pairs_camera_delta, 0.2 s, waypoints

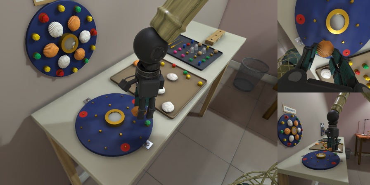R 16 52 606, -6 73 68, -18 -68 71, 45. Base. Camera 523, 6 -73 -69

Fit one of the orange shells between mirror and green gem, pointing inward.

position x=-13 y=+19 z=+1 rotation rx=-0.4 ry=+5.3 rz=+5.7 grip=-9 | base forward=+0 left=+0 turn_left=+0.0
